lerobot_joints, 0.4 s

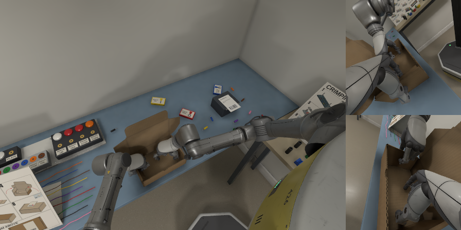R joints 23 27 -55 106 20 -64 26, 524 -45 19, -5 -4 -100, 76 64 -7, 43, tips 12 10 131, 17 91 132, 7 47 80, -11 44 71. L joints 41 36 -56 91 86 -62 -64, 569 91 37, 7 -4 -100, 30 96 -2, 9, tips 16 -30 122, 19 -61 121, 7 -49 63, -11 -46 60. Torso joints 894. Base. Camera 224 261 927, 40 -46 -79, -74 -67 2
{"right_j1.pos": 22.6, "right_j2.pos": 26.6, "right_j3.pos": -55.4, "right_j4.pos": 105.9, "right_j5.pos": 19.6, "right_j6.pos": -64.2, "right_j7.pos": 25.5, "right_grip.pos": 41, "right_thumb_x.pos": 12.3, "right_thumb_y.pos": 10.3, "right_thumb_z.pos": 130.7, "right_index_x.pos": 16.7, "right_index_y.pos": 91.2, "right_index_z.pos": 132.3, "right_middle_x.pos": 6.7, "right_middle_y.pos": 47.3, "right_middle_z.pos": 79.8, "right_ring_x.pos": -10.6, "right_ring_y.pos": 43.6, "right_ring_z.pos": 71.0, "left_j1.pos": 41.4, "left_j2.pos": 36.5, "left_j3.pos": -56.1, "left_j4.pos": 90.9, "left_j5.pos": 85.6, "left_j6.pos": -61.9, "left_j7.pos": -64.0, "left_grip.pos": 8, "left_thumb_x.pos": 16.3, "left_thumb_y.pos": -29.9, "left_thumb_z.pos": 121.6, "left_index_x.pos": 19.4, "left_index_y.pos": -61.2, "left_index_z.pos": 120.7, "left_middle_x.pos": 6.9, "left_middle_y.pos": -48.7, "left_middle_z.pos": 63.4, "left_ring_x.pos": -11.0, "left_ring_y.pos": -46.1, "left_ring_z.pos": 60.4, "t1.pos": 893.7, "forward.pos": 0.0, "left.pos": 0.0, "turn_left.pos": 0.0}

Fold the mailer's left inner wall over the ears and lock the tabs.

{"right_j1.pos": 22.9, "right_j2.pos": 26.6, "right_j3.pos": -56.1, "right_j4.pos": 105.2, "right_j5.pos": 20.8, "right_j6.pos": -65.4, "right_j7.pos": 25.1, "right_grip.pos": 37, "right_thumb_x.pos": 12.4, "right_thumb_y.pos": 10.6, "right_thumb_z.pos": 131.0, "right_index_x.pos": 19.3, "right_index_y.pos": 81.9, "right_index_z.pos": 133.4, "right_middle_x.pos": 6.7, "right_middle_y.pos": 47.7, "right_middle_z.pos": 79.5, "right_ring_x.pos": -10.6, "right_ring_y.pos": 43.6, "right_ring_z.pos": 71.1, "left_j1.pos": 41.6, "left_j2.pos": 37.4, "left_j3.pos": -56.4, "left_j4.pos": 93.1, "left_j5.pos": 84.1, "left_j6.pos": -62.4, "left_j7.pos": -60.7, "left_grip.pos": 5, "left_thumb_x.pos": 16.9, "left_thumb_y.pos": -38.2, "left_thumb_z.pos": 120.1, "left_index_x.pos": 18.9, "left_index_y.pos": -63.1, "left_index_z.pos": 121.0, "left_middle_x.pos": 6.8, "left_middle_y.pos": -47.9, "left_middle_z.pos": 71.1, "left_ring_x.pos": -11.0, "left_ring_y.pos": -45.6, "left_ring_z.pos": 63.0, "t1.pos": 892.4, "forward.pos": 0.1, "left.pos": 0.0, "turn_left.pos": 0.0}
